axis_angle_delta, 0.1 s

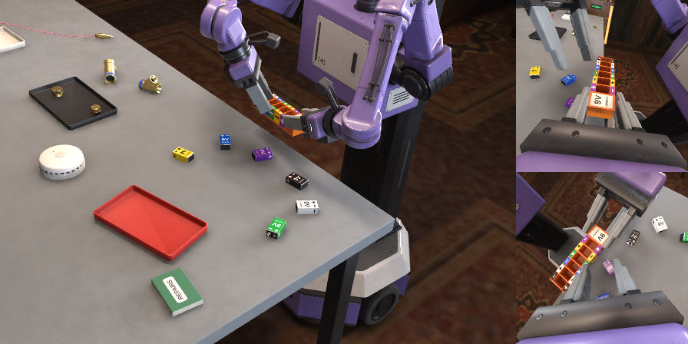R 464 117 147, -38 33 -87, 66 76 0, 42. L 407 169 111, 1 -92 -40, -100 -1 0, 44. Camera 1221 1063 853, -50 -63 -60, -81 59 6

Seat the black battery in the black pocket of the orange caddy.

right position: 0.8 3.8 -2.9; rotation: 0.45 0.36 -0.82 20.2
left position: -4.1 -2.1 0.1; rotation: -0.01 0.02 -1.00 0.5; gripper: 3.0
